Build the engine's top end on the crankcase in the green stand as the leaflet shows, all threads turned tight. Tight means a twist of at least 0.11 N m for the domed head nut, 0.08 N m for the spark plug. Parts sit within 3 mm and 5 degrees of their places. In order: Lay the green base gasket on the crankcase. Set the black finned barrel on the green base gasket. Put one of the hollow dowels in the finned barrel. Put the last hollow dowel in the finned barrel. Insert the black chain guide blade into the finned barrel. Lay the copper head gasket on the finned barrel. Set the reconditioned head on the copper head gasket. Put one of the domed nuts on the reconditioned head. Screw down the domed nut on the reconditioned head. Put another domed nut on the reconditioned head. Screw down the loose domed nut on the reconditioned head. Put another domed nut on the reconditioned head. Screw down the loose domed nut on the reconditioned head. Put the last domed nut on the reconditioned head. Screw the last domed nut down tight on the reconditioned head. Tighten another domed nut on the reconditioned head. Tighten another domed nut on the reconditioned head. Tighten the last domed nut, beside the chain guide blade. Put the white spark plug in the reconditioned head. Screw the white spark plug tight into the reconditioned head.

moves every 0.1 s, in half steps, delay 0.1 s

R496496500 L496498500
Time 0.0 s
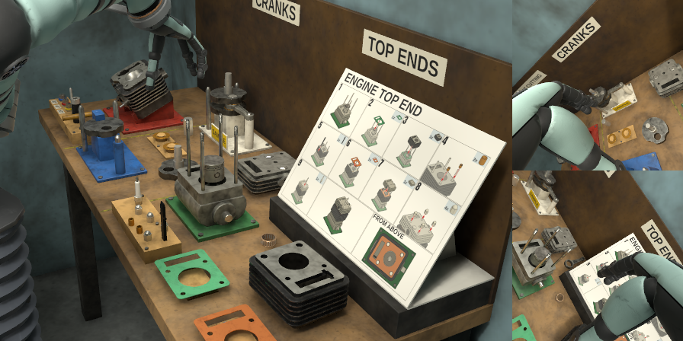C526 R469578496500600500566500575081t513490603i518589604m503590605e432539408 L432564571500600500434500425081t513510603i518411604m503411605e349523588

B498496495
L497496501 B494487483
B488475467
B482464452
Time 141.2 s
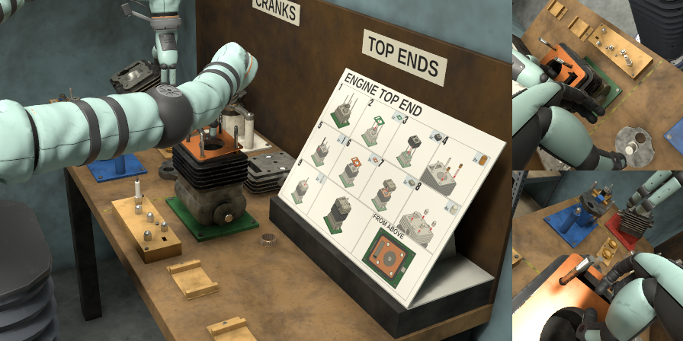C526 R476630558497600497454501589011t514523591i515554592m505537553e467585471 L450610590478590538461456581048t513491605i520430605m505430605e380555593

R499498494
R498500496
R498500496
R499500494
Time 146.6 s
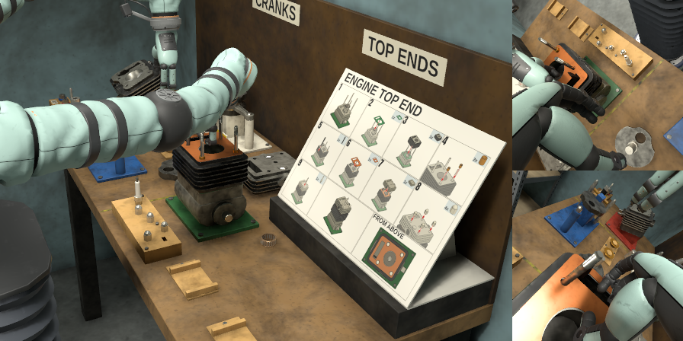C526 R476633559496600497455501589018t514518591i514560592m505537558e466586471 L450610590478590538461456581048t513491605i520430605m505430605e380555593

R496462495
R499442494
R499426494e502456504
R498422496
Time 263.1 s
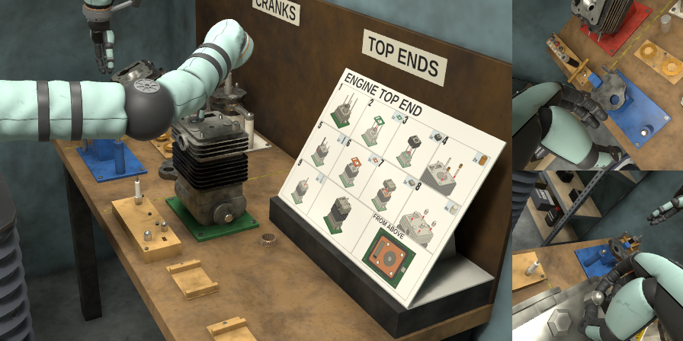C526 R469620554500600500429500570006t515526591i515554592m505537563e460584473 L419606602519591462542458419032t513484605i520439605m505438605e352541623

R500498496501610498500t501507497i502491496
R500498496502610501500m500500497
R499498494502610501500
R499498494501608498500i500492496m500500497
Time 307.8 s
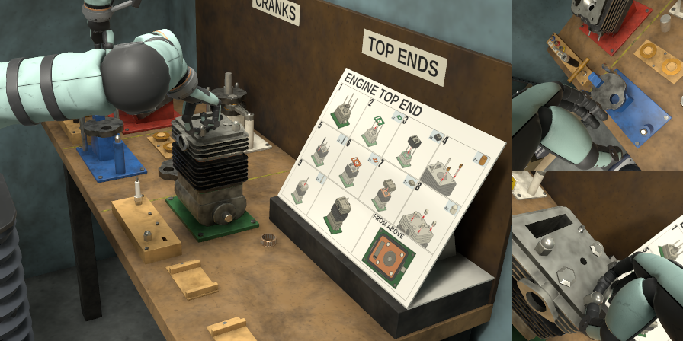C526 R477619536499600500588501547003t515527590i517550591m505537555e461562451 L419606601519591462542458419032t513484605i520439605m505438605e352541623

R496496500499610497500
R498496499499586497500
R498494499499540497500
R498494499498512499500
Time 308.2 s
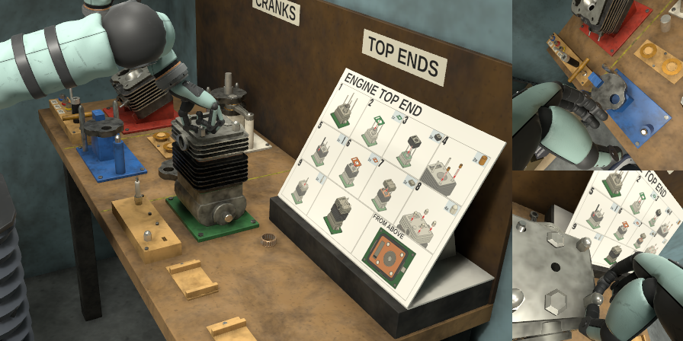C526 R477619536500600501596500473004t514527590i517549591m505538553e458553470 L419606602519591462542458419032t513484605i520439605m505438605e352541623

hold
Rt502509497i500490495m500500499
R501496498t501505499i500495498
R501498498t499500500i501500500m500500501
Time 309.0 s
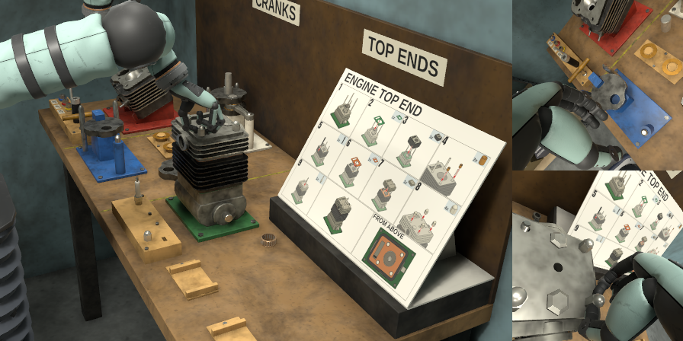C526 R477619537500600500599500489006t514525590i516551592m505538553e459555467 L418606602519591462542458419032t513484605i520439605m505438605e352541623

R501498498500404500500t499497499i500503499
R501496498500404500500t499497499i500502500e504534427
R498496499502404501500t500500501i499503500m500499503
R499498502502404501500t501501501m500500505
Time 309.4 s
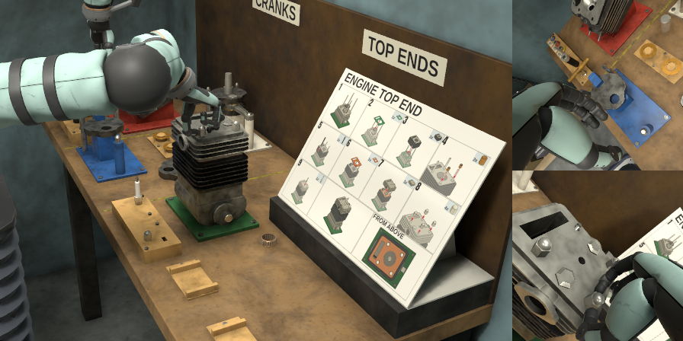C526 R477620536500600499582500558012t513522590i516554591m505538553e462564449 L419606601519591462542458419032t513484605i520439605m505438605e352541623

R499498502502404501500i499501500m500500505
R500496500501404503500i499500500m500500505
R499496502502404501500m500499504
R498498503502404501500
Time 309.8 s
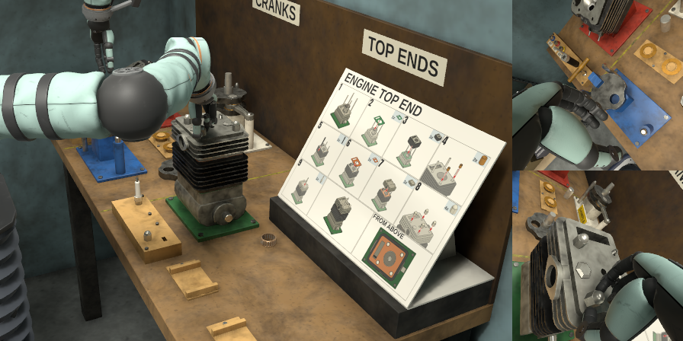C526 R478620537500600499522501597012t514522591i515556591m505537559e461570442 L419606601519591462542458419032t513484605i520439605m505438605e352541623

R497498501500404500500t500505500i500495500m500500502
R494496501500404500500
R494496501500402500500i500495500
R494496501500404500500i500501500
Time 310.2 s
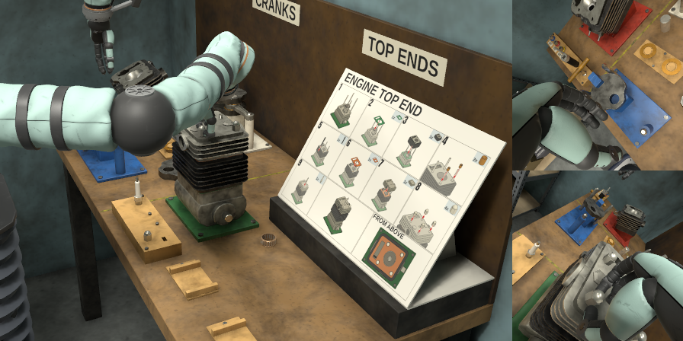C526 R478620537500600499451501587007t514526591i515553592m505536562e463578452 L419606601519591462542458419032t513484605i520439605m505438605e352541623

R496498500500450500500t500502500e495514556
R498498496498534499500t500498499i500497499
R497498493498592499500t501502498i501493498m500500498
R500496493501610498500t501506496i502491496m500500497
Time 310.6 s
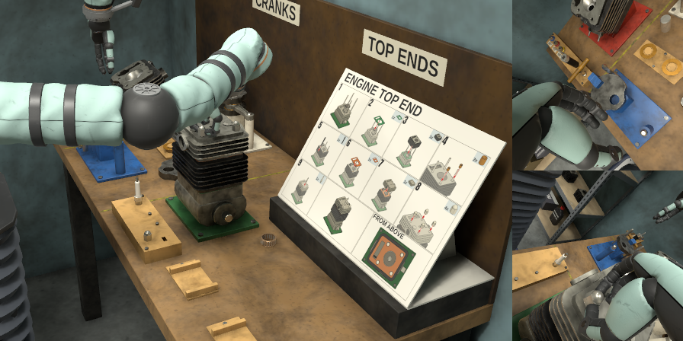C526 R477620538500600499429501570006t514527591i515553592m505537563e462581459 L419606602519591462542458419032t513484605i520439605m505438605e352541623

R500496493501610498500t501508496i501492496
R500496496501610498500t501508497i501491496m500500497
R499496497503610499500t501507498i502491496
R498496496503610499500t501507497m500500497
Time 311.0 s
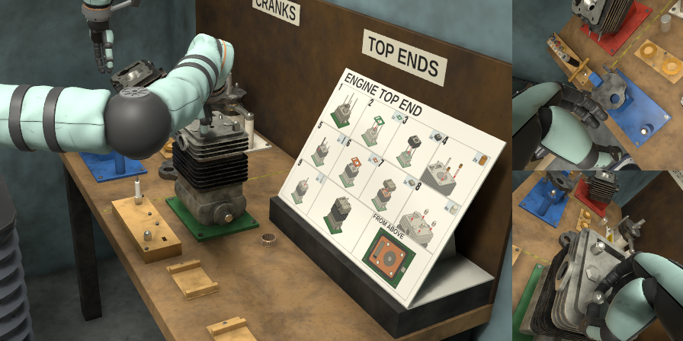C526 R478620537501600498504502600003t514528589i515550591m505537559e462575443 L419606601519591462542458419032t513484605i520439605m505438605e352541623

R496498495503610499500
R498496496502610497500m500500497
R497496498501610498500
R497496498501610498500
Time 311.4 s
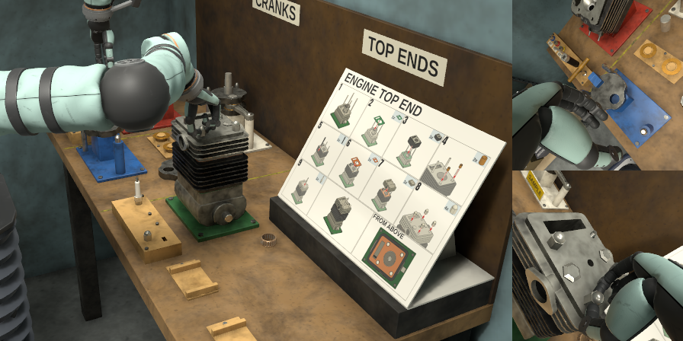C526 R478620536500600499577501564003t514527590i516549591m505537556e462566447 L419606601519591462542458419032t513484605i520439605m505438605e352541623

R496496500499610497500m500500498
R496496500499610497500e478446607
R498496499499560497500t501504498i500496498m500500499
R500496500498472499500t501500500i500500501m500500501
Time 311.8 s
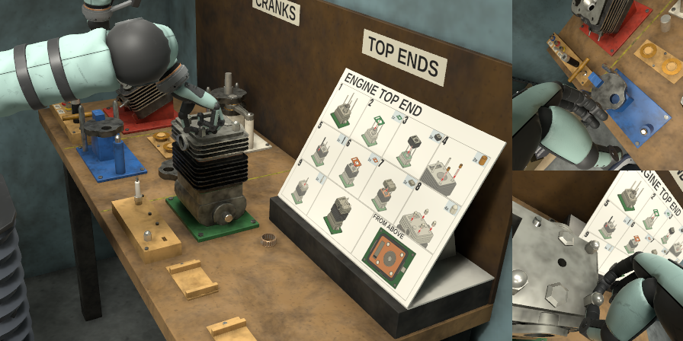C526 R477620536500600500599500486004t513527590i516549591m505537554e459557467 L419606601519591462542458419032t513484605i520439605m505438605e352541623

R501496498499412502500t501499500i500501500
R502498497500394500500t500498500i500502500
R502498497500390500500t500498500i500502499
R501498498500390500500t499497500i500503499
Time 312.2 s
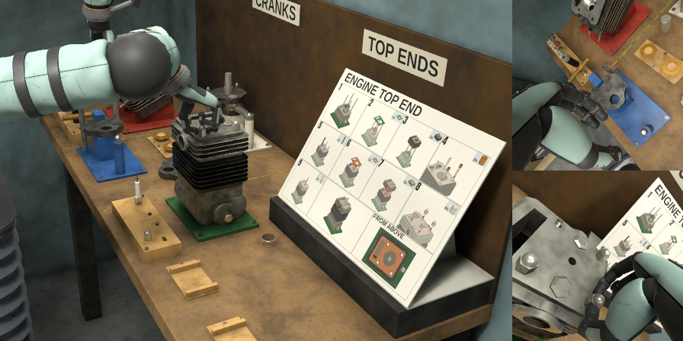C526 R477620536500600499591500542007t514525590i516551592m505537554e462565450 L419606601519591462542458419032t513484605i520439605m505438605e352541623

R499498502502390501500t499497500i500503500
R499496502501390503500t500499500i500502500
R499496502501390503500i499503500m500500504
R499496502502390501500t501501500m500500505
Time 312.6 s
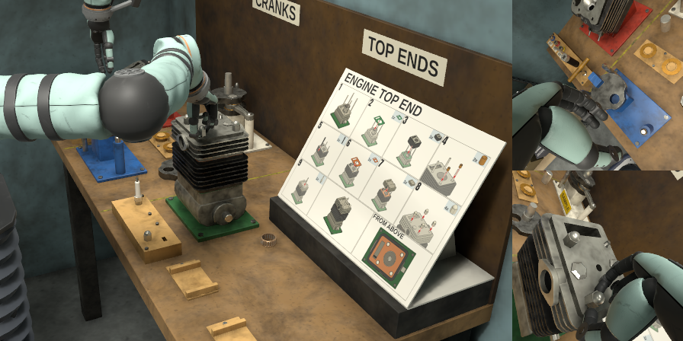C526 R478620537501600498539502592011t513522590i516554591m505537555e462570442 L419606601519591462542458419032t513484605i520439605m505438605e352541623

R496496502503390502500t501505500i499495500m500500507
R496498502502390501500i500495500
R494498501500390500500i500495500
R493496500500390500500t500503500i500501500
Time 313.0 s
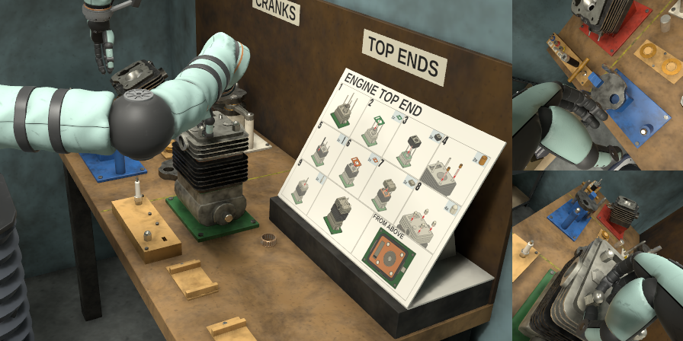C526 R478620537501600499458501591007t514525590i515553592m505536561e462579450 L419606601519591462542458419032t513484605i520439605m505438605e352541623

R496496500500440500500
R498496499500530500500t500498500i500498499
R499496494498590499500t500502498i501494498m500500499e502490421
R500496493501608498500t501506496i502491496m500500497
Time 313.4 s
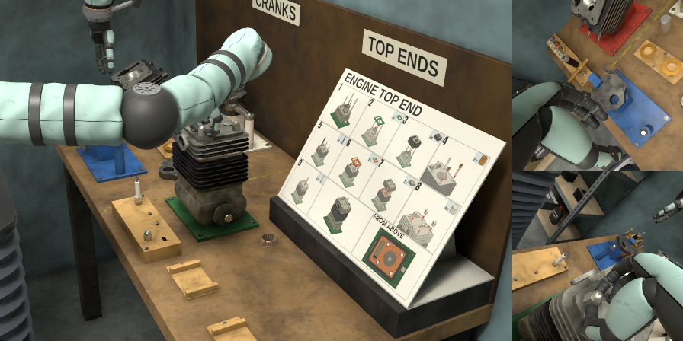C526 R477620538500600499429501571006t515526591i515553592m505537562e462581459 L419606602519591462542458419032t513484605i520439605m505438605e352541623

R500498493501610498500t501508496i502491496
R500498496501610498500i502490495m500500497
R499498494501610498500m500500497
R496498495503610499500i501491496
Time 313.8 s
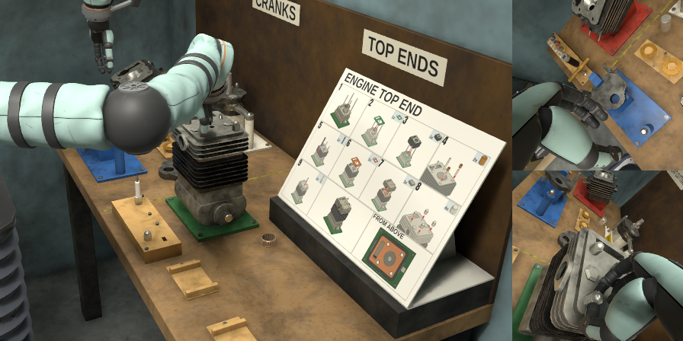C526 R478620537501600498504502600003t515527589i516550591m505537559e462573443 L419606601519591462542458419032t513484605i520439605m505438605e352541623

R496498495503610499500m500500497
R496496495501610498500
R497496498501610498500
R497496498501610498500m500500498
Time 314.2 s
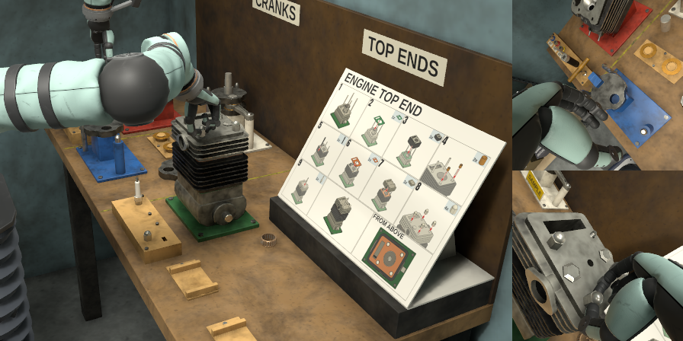C526 R478620536499600499577501564003t515527589i517550592m505537556e461564447 L419606601519591462542458419032t513484605i520439605m505438605e352541623

R497496498499610497500
R496496500499610497500
R497496501499586497500t501508497m500501499
R498494499499542497500
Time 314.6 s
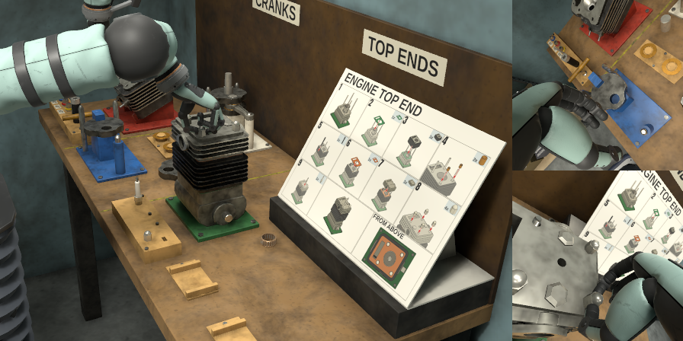C526 R477620536499600500599501486004t514527590i516549592m506537554e459556467 L419606601519591462542458419032t513484605i520439605m505438605e352541623

hold
R501496498t503510497i501490495m500500499
hold
Rt501505498i500495497
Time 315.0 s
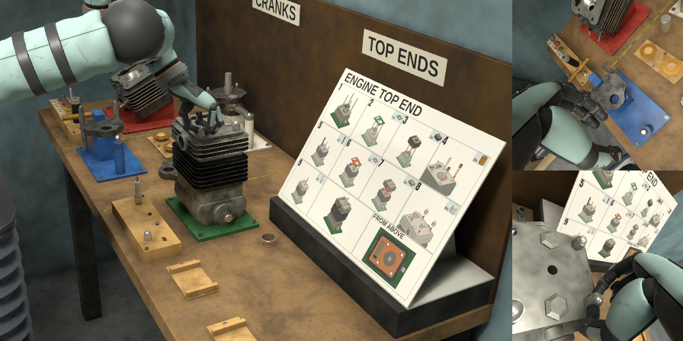C526 R477620536500600500595500468004t514527590i517549592m505538553e457553472 L419606601519591462542458419032t513484605i520439605m505438605e352541623

Rt500500499i499500500m500500501
R502500501499476502500t499499499i499501499m500500501
R503500499499430502500t500498500i500502500
R502498497500400500500t500497500i500503500
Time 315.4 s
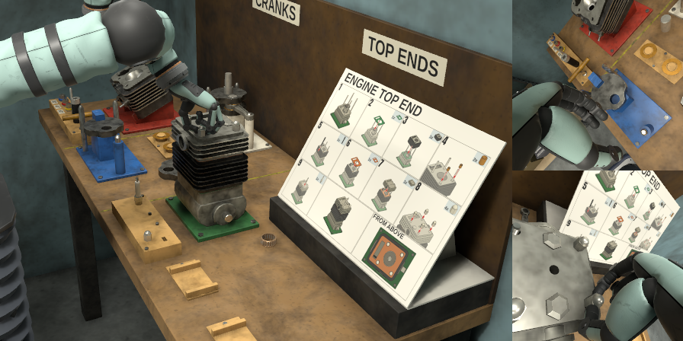C526 R477620536500600500597500476005t514526590i516550592m506538553e458554470 L419606602519591462542458419032t513484605i520439605m505438605e352541623

R500498496500392500500t500497500i500503500e516546404
R500498496502390501500t499496500i500504500
R501496498502390501500
R500496500502390501500t500501500i499503500m500499504
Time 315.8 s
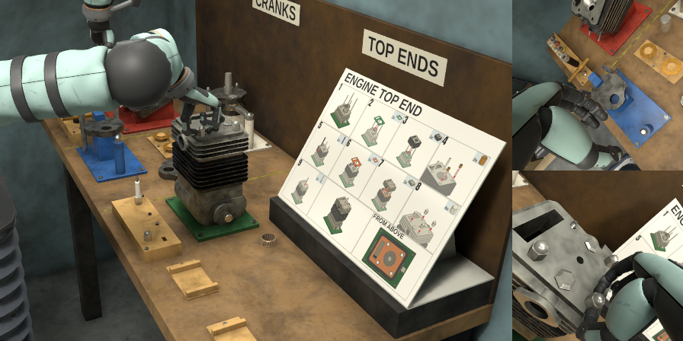C526 R477620536499600499586501552011t514522590i516553592m505538553e462564451 L419606601519591462542458419032t513484605i520439605m505438605e352541623

R499498502502390501500t501502500m500499506
R501496503502390501500m500499506
R501496503502392501500m500500505
R498496503502390501500t501505500i500494499
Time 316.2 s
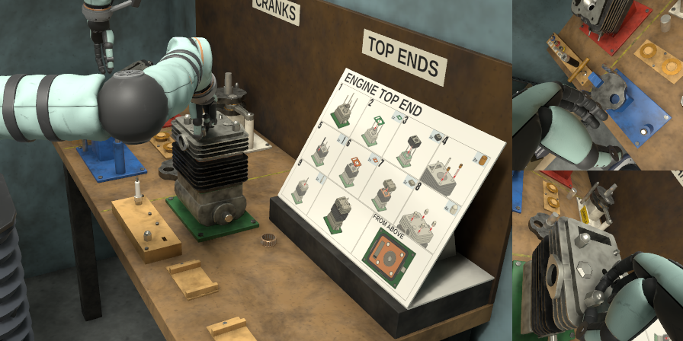C526 R478620537500600498519502598011t514522590i515556592m505536559e462571442 L419606601519591462542458419032t513484605i520439605m505438605e352541623

R494498501502390501500m500500502
R494498501502390501500i500495500
R494496501502390501500i499500500
R494496498500440500500t500500501e495514563
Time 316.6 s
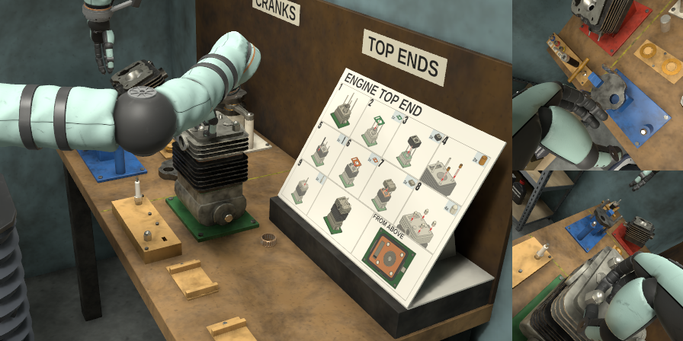C526 R478620537500600499440501580005t515527590i515552592m506536562e462580455 L419606601519591462542458419032t513484605i520439605m505438605e352541623

R497496498498530499500t500500499i501496498
R499496494498590499500t500503497i501493496m500500498
R501496491501608498500t500505497i501493497m500500497
R500498493501610498500t501506497i501494497
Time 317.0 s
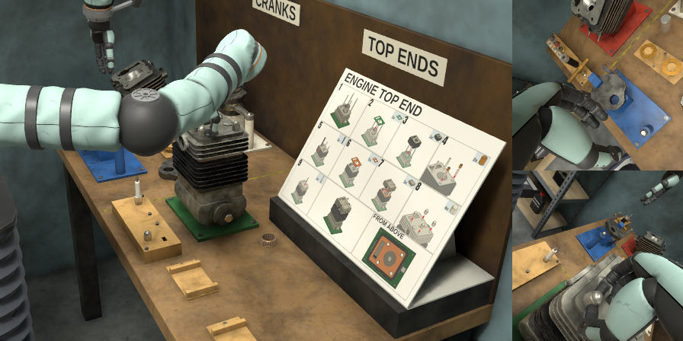C526 R477620538500600499445501583004t514526590i515550591m506536562e462581454 L419606602519591462542458419032t513484605i520439605m505438605e352541623

R499498494501610498500i501493497m500500497
R499498494501612498500t501506498i501492496
R498496496503610499500t501507497i502491496m500500497
R498496496503608499500
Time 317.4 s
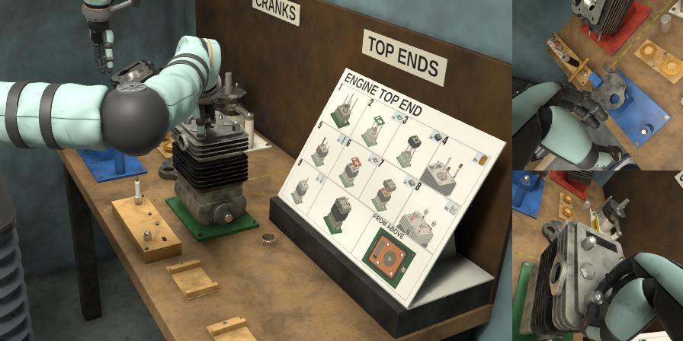C526 R478620537500600498525502597003t515527589i515550591m506536558e462573442 L419606602519591462542458419032t513484605i520439605m505438605e352541623

R498496496501610498500m500500497
R495496497501612498500
R496496500502612497500
R496496500499610497500m500501498
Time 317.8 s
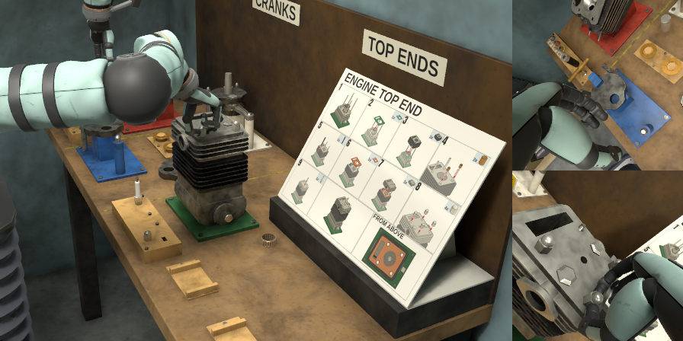C526 R477620536499600499588501547003t514527590i516549591m506536555e462565451 L419606601519591462542458419032t513484605i520439605m505438605e352541623

R496496500499610497500e479446605
R498496499499560497500t501504499i500496498m500500499
R502496501499472497500t501500500i500499500m500499501
R503496499500412500500t501499500i500501500
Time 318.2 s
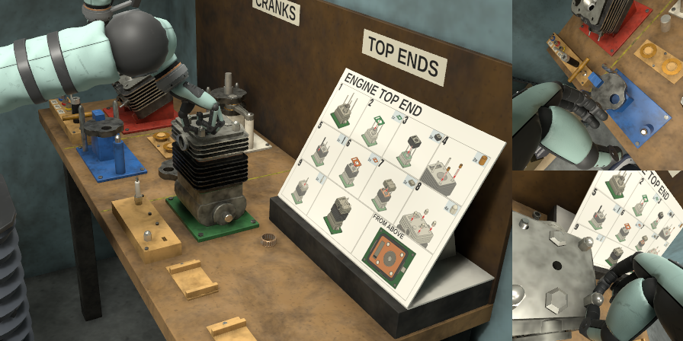C526 R477620536500600500598500481004t513527590i516549591m506537553e459556468 L419606602519591462542458419032t513484605i520439605m505438605e352541623

R502498497500394500500t500498500i500502500
R502498497500392500500t499497500i500502500
R501498498502390501500t499497500i500503500e500536422
R499496502502388501500t499497499
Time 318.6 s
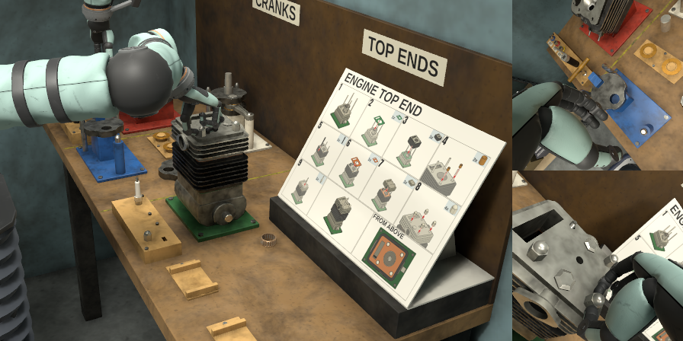C526 R477620536500600498586501551007t514524590i516551591m506536554e462566451 L419606601519591462542458419032t513484605i520439605m505438605e352541623

R499496502502388501500t500500499i500503500m500500501
R499498502502390501500t500501500i499503500m500500504
R499496502503392502500t501501501m500500505
R499496502502390501500t501504501i499495500m500501507
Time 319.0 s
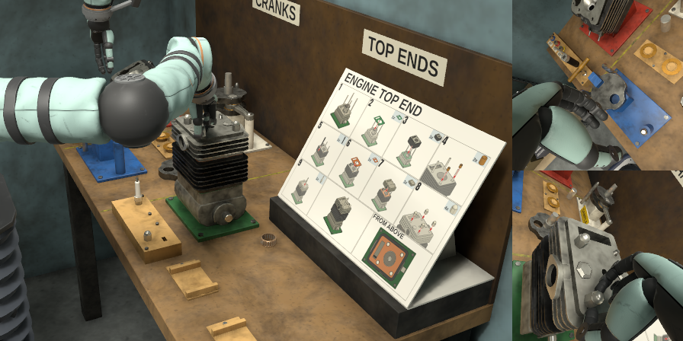C526 R478620537501600498519502598010t513522589i516555592m506536555e462573442 L419606601519591462542458419032t513484605i520439605m505438605e352541623

R496496502502390501500t501504501i500495500
R494496501501390503500t501504500i500495500
R493498500500390500500t501503500i500501500
R494496498501440498500t500502500
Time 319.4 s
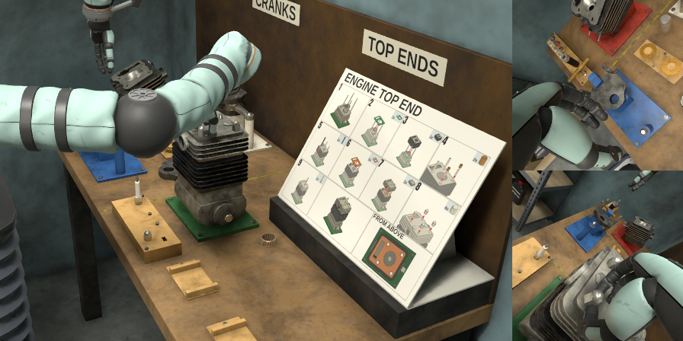C526 R478620537500600499440501580006t514526591i515552592m506537562e462580455 L419606601519591462542458419032t513484605i520439605m505438605e352541623

R498496496500530500500t500498500i500498499
R499498494498590499500t500501498i501494498m500500499
R500498493499606497500t501506496i502491496m500500497
R502496494501610498500t501508496i502490495e495464429
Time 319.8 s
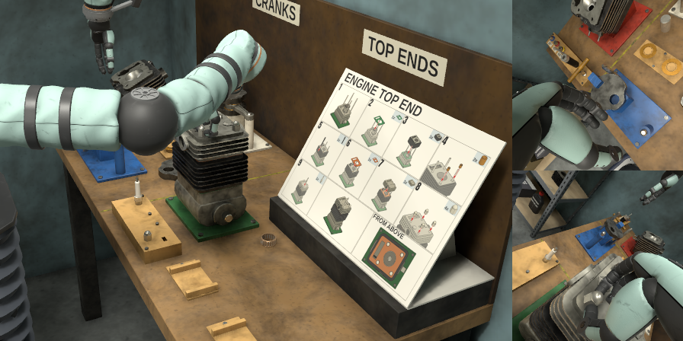C526 R477620538500600499445501584005t515526590i515551592m506537562e462581454 L419606602519591462542458419032t513484605i520439605m505438605e352541623

R500496496501612498500m500500497
R499496494501610498500m500500497
R499496494503608499500
R498496496503610499500t500507497m500500497
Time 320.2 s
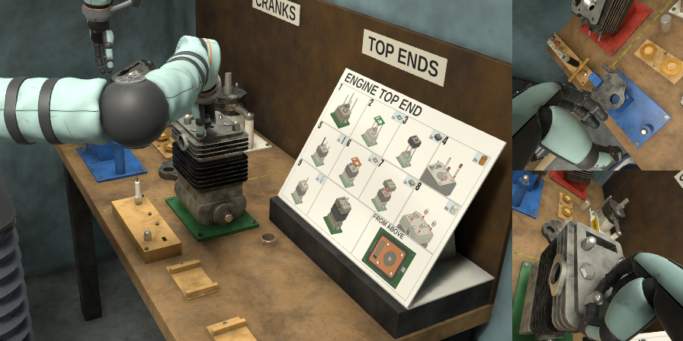C526 R478620537500600498525502597004t515527590i515550591m506537558e461571442 L419606602519591462542458419032t513484605i520439605m505438605e352541623

R498496496501610498500
R498496496501610498500m500500498
R497496498499610497500m500500498
R497496498499610497500
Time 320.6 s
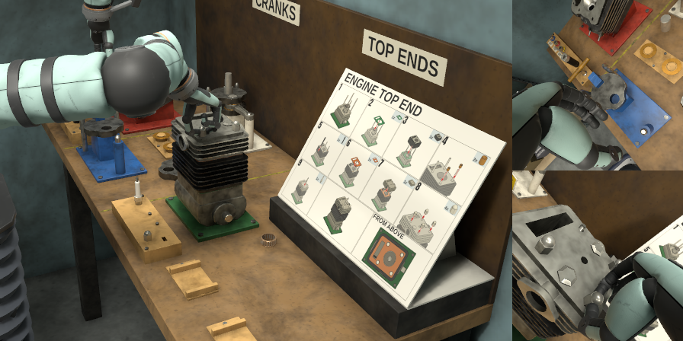C526 R477620536499600499588501547004t515527590i515549591m506537555e461563451 L419606601519591462542458419032t513484605i520439605m505438605e352541623

R497496498499610497500
R498494499499586497500m500501498
R498494499499542497500
hold
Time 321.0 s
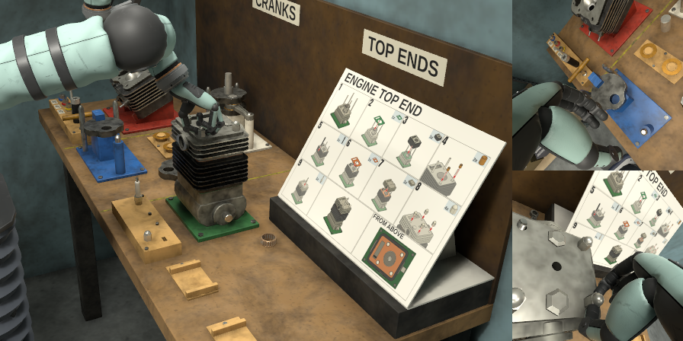C526 R477620536500600500596500473004t514526590i515549591m506537553e458554470 L419606602519591462542458419032t513484605i520439605m505438605e352541623

hold
hold
Rt501504498i501496498
R501496498500494500500t499500500i500500501
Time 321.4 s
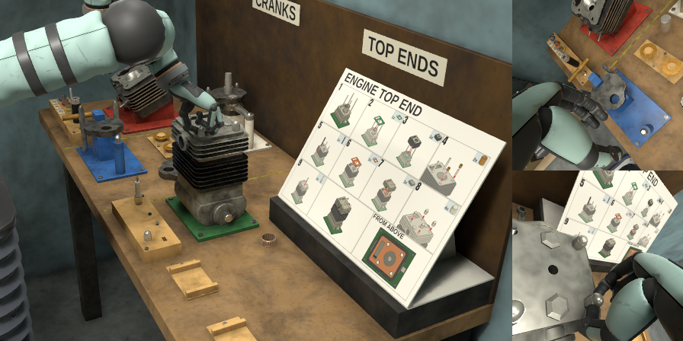C526 R477620536500600500595500468005t514526590i515549591m506538552e457553472 L419606602519591462542458419032t513484605i520439605m505438605e352541623

R501498498499460502500t500499500i500501500
R501498498499424502500t500498500i500502500
R502498497502408501500t500497500i500502499
R502498497502404501500t500497500i500503499
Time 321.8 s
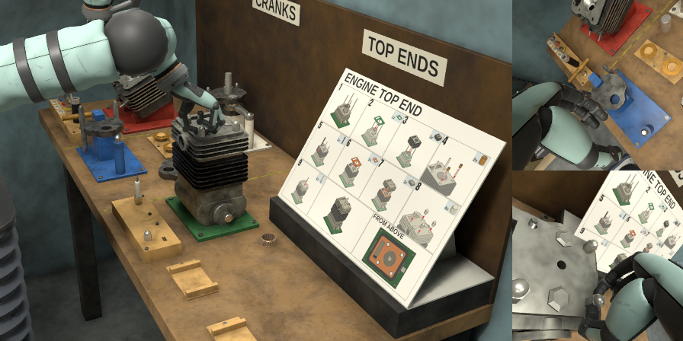C526 R477620537500600499600500497007t514525590i515551592m506538552e460557464 L419606602519591462542458419032t513484605i520439605m505438605e352541623

R500498496500402500500t499497500i499503500e506538419
R499498497502402501500
R499498502502404501500t500501500i499503500m500499504
R499496502502404501500m500499505
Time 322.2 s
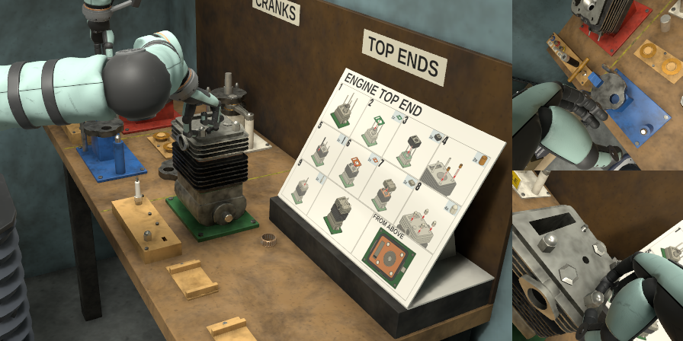C526 R477620536499600499576501565012t513521590i515554591m506538552e462566447 L419606601519591462542458419032t513484605i520439605m505438605e352541623

R499496502502402501500t501501500m500500505
R500498500502404501500m500500505
R499498502502406501500m499500505
R499496502502404501500t500503500i500498500
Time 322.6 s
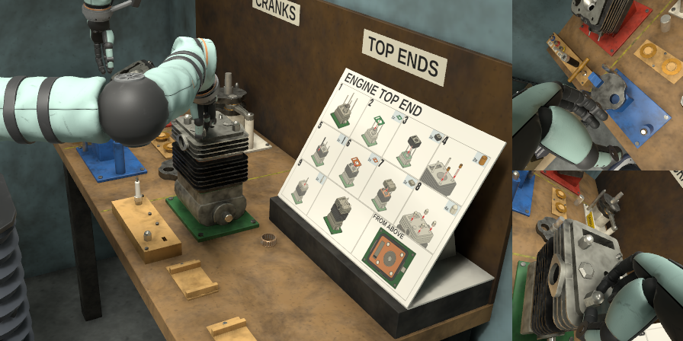C526 R478620537500600498513502599011t514523590i514556591m506537558e462572442 L419606601519591462542458419032t513484605i520439605m505438605e352541623

R496496502502402501500t501505500i501496500
R494498501502404501500i500496500m500500501
R493498500500406500500t500503500i500495500
R493496500500418500500i500499500
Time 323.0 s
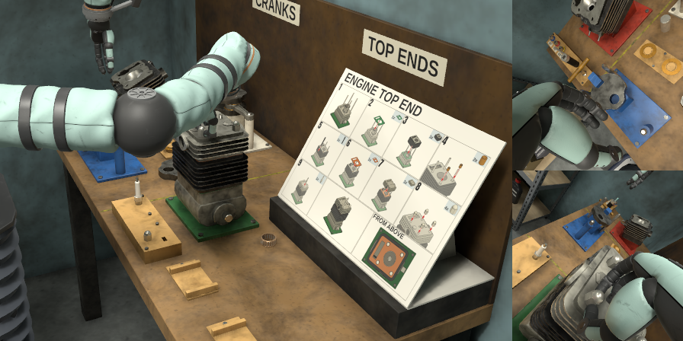C526 R478620537500600500443500582006t515526590i515553591m505537562e462580454 L419606601519591462542458419032t513484605i520439605m505438605e352541623

R497496498500490500500t500498500
R499498497498570499500t500502498i501496498m500500499
R500498493499604497500t501506497i502493497m500500497e502484411
R500496493501610498500t501507496i501493496
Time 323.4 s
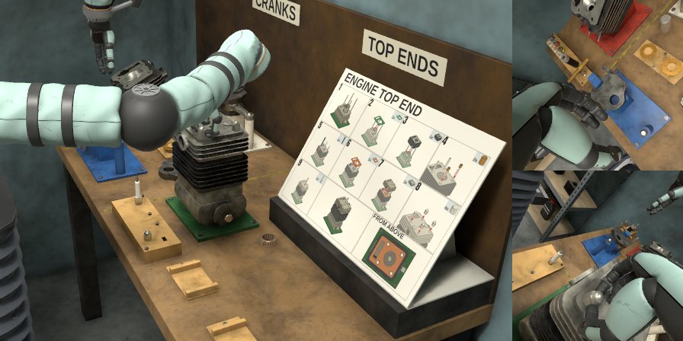C526 R477620538500600499437501577006t514526590i515552591m505537562e462580456 L419606602519591462542458419032t513484605i520439605m505438605e352541623

R499496494501610498500t501506497i501493497m500500497
R499496494501610498500t501507497i501491496m500500497
R498496496501610498500
R498496496503610499500m500500497
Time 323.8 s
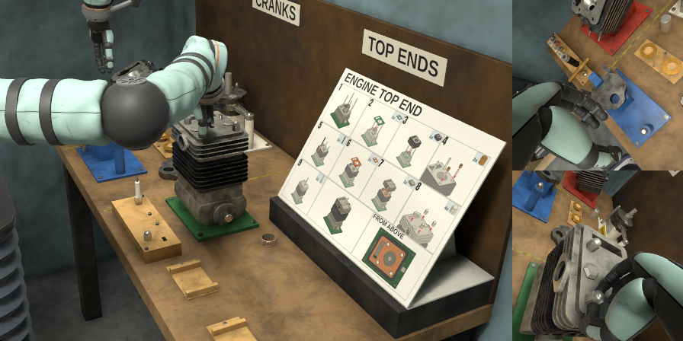C526 R478620537500600498515502599003t515528589i515550591m505537558e462571443 L419606601519591462542458419032t513484605i520439605m505438605e352541623

R498496496503610499500
R498496496501610498500m500500498
R497496498501610498500m500500498
R497496498499610497500
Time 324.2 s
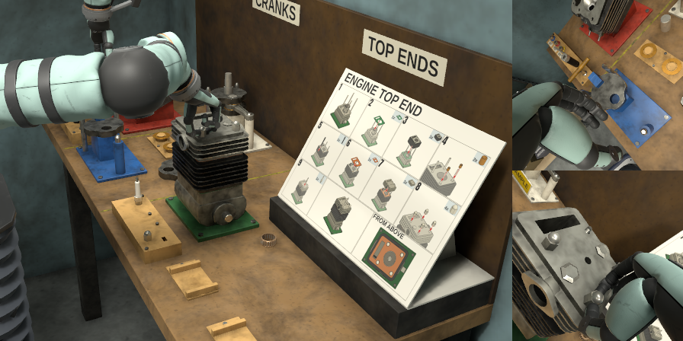C526 R477620536499600499583501556003t515527590i515550591m505537555e461563449 L419606601519591462542458419032t513484605i520439605m505438605e352541623

R496496500499610497500
R497494501499596497500t501506497i501495497m500501499
R500494500499518497500t501502499i501498499m500501500
R502496501501436498500t501500500i500501500m500500501
